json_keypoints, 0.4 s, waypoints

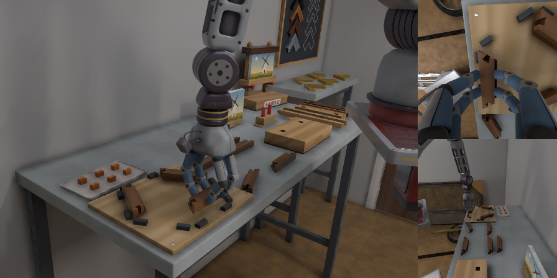R 599 156 884, 0 0 -100, 86 -51 0, 21, tips 18 -18 146, 18 18 146, -18 19 146, -18 -18 146. Base. Camera 527 835 1252, 11 -93 -35, -99 -13 5
{"arm": {"points": [599.4, 155.3, 1004.3, 582.0, 166.2, 884.3, 616.9, 145.5, 884.3], "thumb": [18.4, -18.4, 146.0], "index": [18.4, 18.2, 145.7], "middle": [-18.4, 18.7, 145.9], "ring": [-18.4, -17.9, 146.0]}, "base": [0.0, 0.0, 0.000]}

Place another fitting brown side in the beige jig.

{"arm": {"points": [598.9, 155.1, 1001.3, 588.0, 162.6, 881.4, 610.2, 149.4, 881.3], "thumb": [18.4, -6.3, 141.5], "index": [18.4, 0.9, 138.9], "middle": [-18.4, 0.2, 138.8], "ring": [-18.4, 0.2, 139.3]}}
